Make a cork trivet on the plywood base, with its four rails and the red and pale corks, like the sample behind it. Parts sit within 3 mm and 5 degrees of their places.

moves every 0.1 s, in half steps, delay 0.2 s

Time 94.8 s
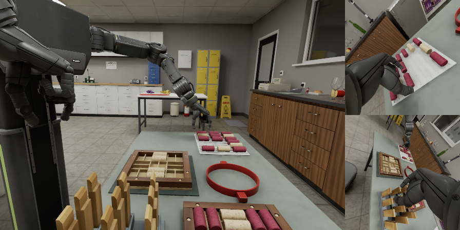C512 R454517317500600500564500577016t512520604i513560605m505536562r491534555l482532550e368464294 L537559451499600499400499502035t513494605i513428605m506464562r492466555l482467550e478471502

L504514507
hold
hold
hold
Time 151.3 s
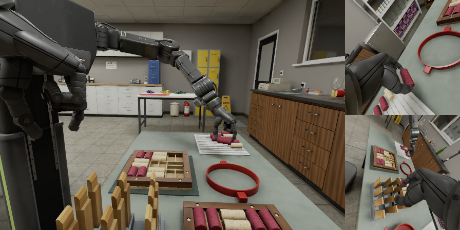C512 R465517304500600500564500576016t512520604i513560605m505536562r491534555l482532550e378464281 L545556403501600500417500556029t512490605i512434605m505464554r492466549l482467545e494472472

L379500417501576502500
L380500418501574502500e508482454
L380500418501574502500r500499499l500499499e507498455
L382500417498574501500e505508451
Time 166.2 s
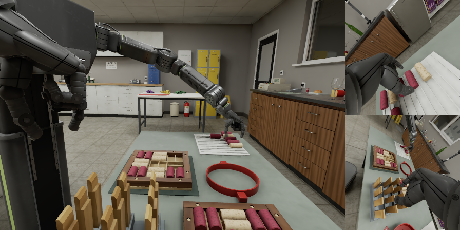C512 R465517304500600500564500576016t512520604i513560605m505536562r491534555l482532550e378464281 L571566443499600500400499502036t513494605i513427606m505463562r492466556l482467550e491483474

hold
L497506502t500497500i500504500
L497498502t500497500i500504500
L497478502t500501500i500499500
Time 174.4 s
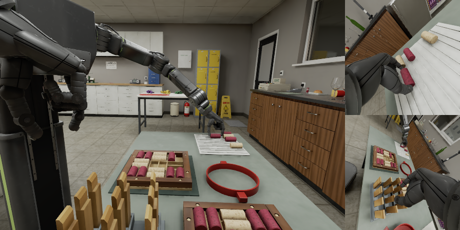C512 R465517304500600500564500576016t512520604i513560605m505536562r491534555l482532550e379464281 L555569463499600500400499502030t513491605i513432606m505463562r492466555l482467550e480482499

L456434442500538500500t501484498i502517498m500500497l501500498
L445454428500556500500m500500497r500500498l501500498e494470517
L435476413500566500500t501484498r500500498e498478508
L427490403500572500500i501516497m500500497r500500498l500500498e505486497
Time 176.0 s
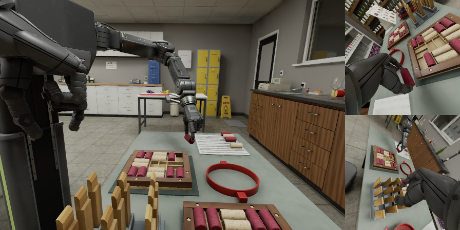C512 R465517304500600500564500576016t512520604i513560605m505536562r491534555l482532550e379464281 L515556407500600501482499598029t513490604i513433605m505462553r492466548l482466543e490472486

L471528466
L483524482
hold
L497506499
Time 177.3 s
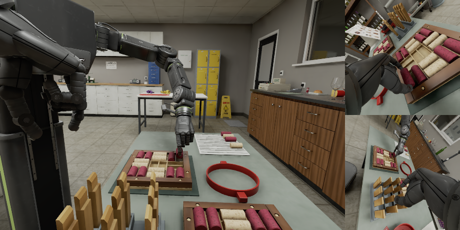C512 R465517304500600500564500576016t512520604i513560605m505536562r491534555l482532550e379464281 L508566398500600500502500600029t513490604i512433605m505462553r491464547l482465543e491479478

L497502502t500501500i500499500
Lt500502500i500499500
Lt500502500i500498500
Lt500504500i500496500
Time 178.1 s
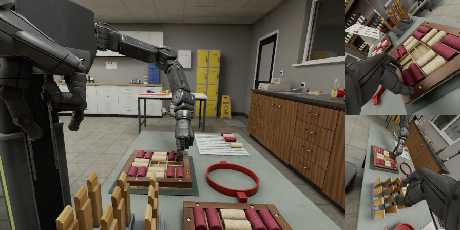C512 R465517304500600500564500576016t512520604i513560605m505536562r491534555l482532550e379464281 L508567398500600500502500600037t512495605i512427606m505463555r491465548l482465544e491480478

L522444515500486500500m500500505
L543442526500474500500r500500502l500500501
L562454536500458500500r500500502
L573470544500444500500m500500501l500500501
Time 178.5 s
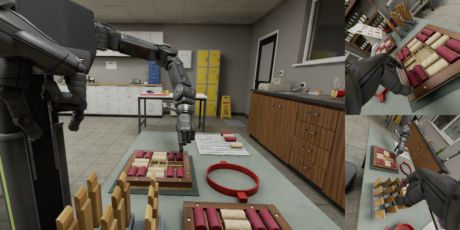C512 R465517304500600500564500576016t512520604i513560605m505536562r491534555l482532550e379464281 L512559400500600500493500600036t513494605i512427606m505463562r491467553l482467548e491475481

L582484548500434500500l500500501e494482522
L590492553500428500500r500500501l500500501
L595496554499428498500
L600498556499426498500l501500501
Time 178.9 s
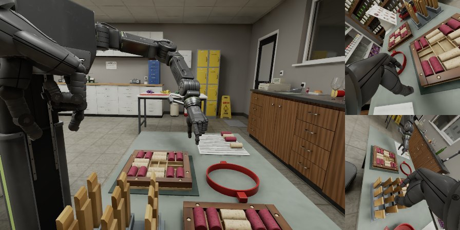C512 R465517304500600500564500576016t512520604i513560605m505536562r491534555l482532550e379464281 L524556407499600500463499593036t513494605i512427606m505463562r491467555l481467549e490471485

L601500558499426498500
L601500558502426499500
L600500559502426499500
L600498559502426499500
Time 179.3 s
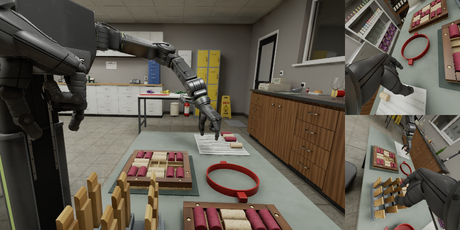C512 R465517304500600500564500576016t512520604i513560605m505536562r491534555l482532550e379464281 L540556416499600500429500570036t513494605i512427606m505463562r492467555l482467549e489474487

L597500558501426497500
L593502555499428498500e513516458
L586504550499428498500
L576510545502430499500
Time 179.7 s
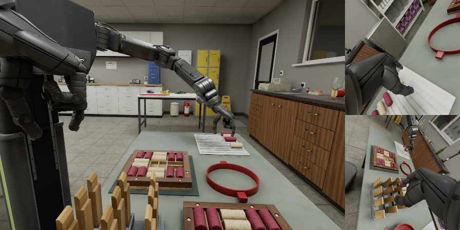C512 R465517304500600500564500576016t512520604i513560605m505536562r491534555l482532550e379464281 L557556425499600500406499535036t513494605i512427606m505463562r492467555l482467549e490478483

L563522538502448499500
L549534530502468499500
L531534519
L515528510
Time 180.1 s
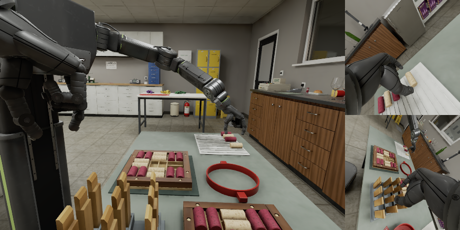C512 R465517304500600500564500576016t512520604i513560605m505536562r491534555l482532550e378464281 L569560432500600500400500504036t513494605i512427606m505463562r492467555l482467549e492481474

L505516504
hold
hold
hold
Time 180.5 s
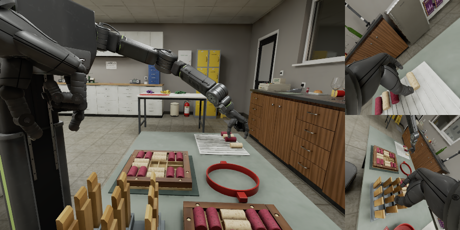C512 R465517304500600500564500576016t512520604i513560605m505536562r491534555l482532550e378464281 L571562432500600500400500502036t513494605i512427606m505463562r492467555l482467549e492484471

hold
L497514502
L497530502500498500500
L497540502
L497540502t500498500i500502500
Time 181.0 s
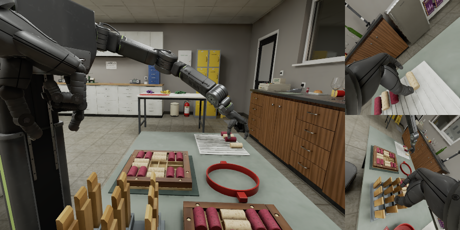C512 R465517304500600500564500576016t512520604i513560605m505536562r491534555l482532550e378464281 L571565432500600500400500502036t513494605i512427606m505463562r492467555l482467549e491485470

L497530502t500496500i500504500
Lt500496500
L497506502t500496500i500504500
L497498502t500496500i500504500
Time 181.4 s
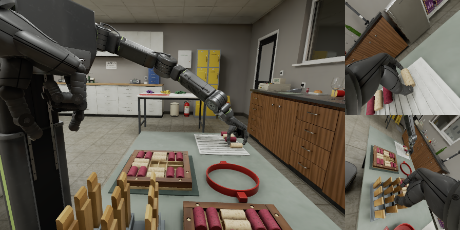C512 R465517304500600500564500576016t512520604i513560605m505536562r491534555l482532550e378464281 L571570432500600500400500502032t513491605i512430606m505463562r492467555l482467549e490489466

L497478502t500499500i500502500
L492454498t500493499i501507499m500500499r500499499
L474428483t501487498i502513498m500500497r500500497l500500498e509450545
L450418464t501485498i502514498e508442551
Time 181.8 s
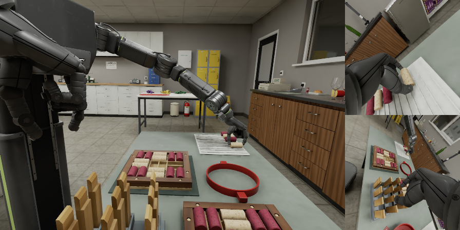C512 R465517304500600500564500576016t512520604i513560605m505536562r491534555l482532550e378464281 L570566432500600500400500501029t513490604i513432605m505463562r492466555l482467549e491487468

L423432445t501483498i501516498m500500497
L402456429m500500497r500500498l501500498
L389478418r500500498
L386490413m500500497r500500498l500500498
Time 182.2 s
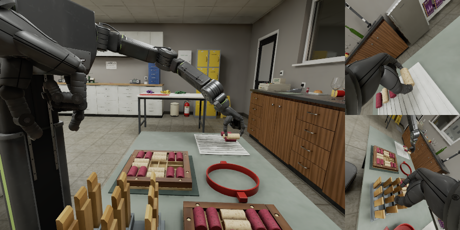C512 R465517304500600500564500576016t512520604i513560605m505536562r491534555l482532550e378464281 L560557424500600500400500501028t513489604i513433605m505463558r492467552l482467547e492480476

L383496410498502501500e504504482
L383498410m500500498r500500498l500500498e506508469
L383498410m500500498r500499498e507510459
L384500412e506516450
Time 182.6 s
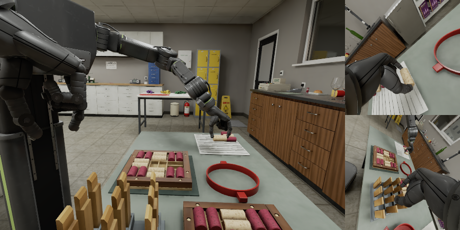C512 R465517304500600500564500576016t512520604i513560605m505536562r491534555l482532550e379464281 L542556410500600500400500502028t513489604i512433605m505463555r492467550l482467545e492480475

L384500412
L384500412m500499499r500499499l500499499e508512429
L384502412e512494411
L387506414e512476395
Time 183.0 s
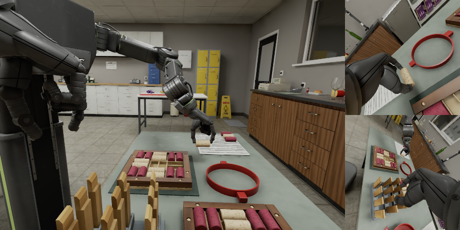C512 R465517304500600500564500576016t512520604i513560605m505536562r491534555l482532550e379464281 L521556393500600500400500502029t513489604i512433605m505463553r492465548l482466543e493483466

L402516429e507472395
L424526447r500499499l500499499e500476403
L453528469e497484430
L477524488e497490454
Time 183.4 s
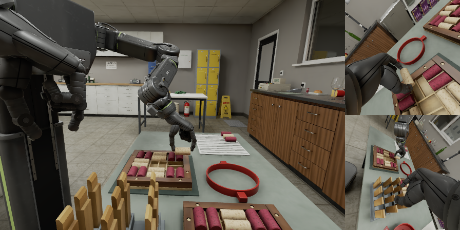C512 R465517304500600500564500576016t512520604i513560605m505536562r491534555l482532550e379464281 L506558383500600500400500502029t513489604i512433605m505462553r492465548l482465543e494479450

L492514498
hold
hold
hold
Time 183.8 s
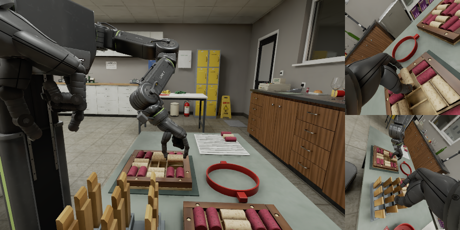C512 R465517304500600500564500576016t512520604i513560605m505536562r491534555l482532550e379464281 L504562381500600500400500502029t513489604i512433605m505462553r492464547l482465542e494478445

hold
hold
hold
L500500504
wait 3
L499512503
L500526500t501485498i502515498
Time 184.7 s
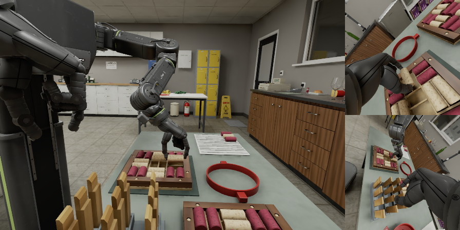C512 R465517304500600500564500576016t512520604i513560605m505536562r491534555l482532550e379464281 L504562381500600500400500502029t513489604i512433605m505462553r492464547l482465542e494478445

L500532500t500486498
L498528501t500489499i501511499
Lt500496500i500504500
L497508502500500500500t500501500i499500500
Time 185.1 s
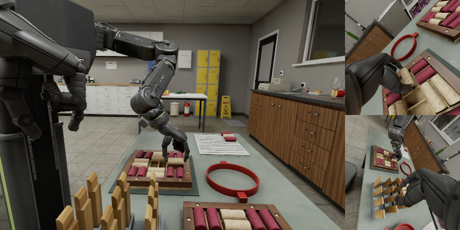C512 R465517304500600500564500576016t512520604i513560605m505536562r491534555l482532550e379464281 L504566381500600500400500502029t513489604i513432605m505462553r492464547l482465542e493481444

L499502503t500501500i499499500
Lt501502500i500498500
Lt500502500i500498500
Lt500503500i500496500
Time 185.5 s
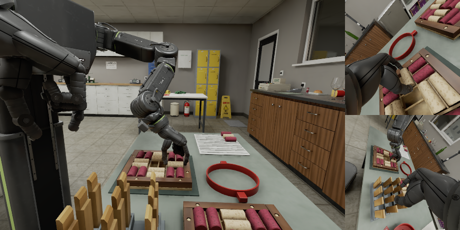C512 R465517304500600500564500576016t512520604i513560605m505536562r491534555l482532550e379464281 L504567381500600500400500502032t513491605i512430605m505462553r492464547l482465542e492482444

Li500497500m500501503r500500501l500501502
L499494503m500500505r500501503
L499478503m500500505r500503504l501502505
L502458508m500500505r500501505l500501503
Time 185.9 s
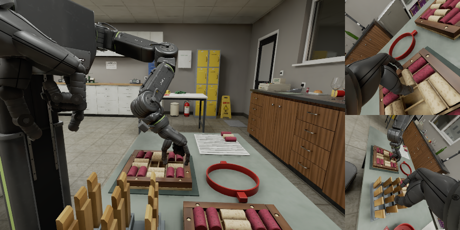C512 R465517304500600500564500576016t512520604i513560605m505536562r491534555l482532550e379464281 L504567381500600500400500502036t513494605i512427606m505463555r492464548l482465543e492482444

L522442531m500501504e515454535
L544436558m500501503r500500502l500500501e517444559
L566452584m500500502r500500503l501501503e514450582
L577470599e507460595
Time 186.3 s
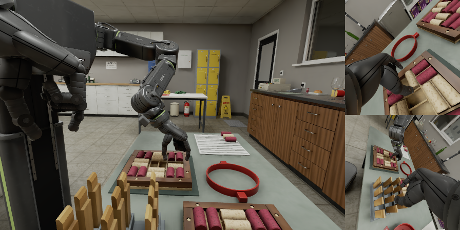C512 R465517304500600500564499576016t512520604i513560605m505536562r491534555l482532550e379464281 L506561383500600500400500502036t513494605i512427606m505463561r492466553l481467547e495476449

L583488607e500474594
L585496610e495478593
L588498611
L588498611e484496589
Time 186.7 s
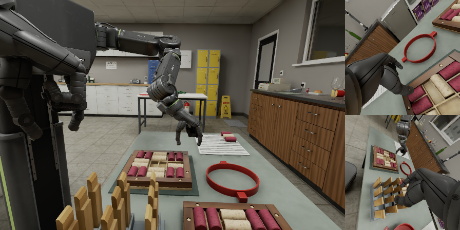C512 R465517304500600500564499576016t512520604i513560605m505536562r491534555l482532550e379464281 L521556401500600500400500502036t513494605i512427606m505463562r492466556l482468550e495470465

L586498612e479502588
L586498612e480502574
L586498612e479496565
L586498612501498497500e484496548
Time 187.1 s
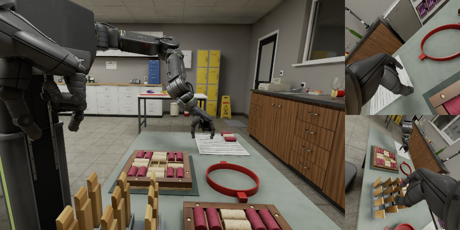C512 R465517304500600500564499576016t512520604i513560605m505536562r491534555l482532550e378464281 L533556416499600500400499502036t513494605i512427606m505463562r492466556l482468550e493469479

L588498611e479504549
L587498609e482508538
L586498612
L586500612
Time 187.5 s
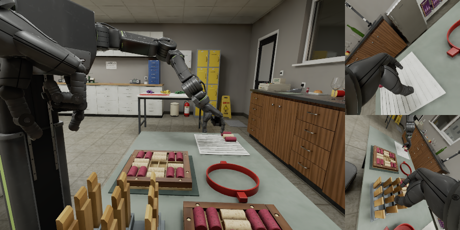C512 R465517304500600500564500576016t512520604i513560605m505536562r491534555l482532550e379464281 L548556434500600500400500502036t513494605i512427606m505463562r492466556l482468550e489469487

L587502609
L582508605
L568520588e504536482
L551532565
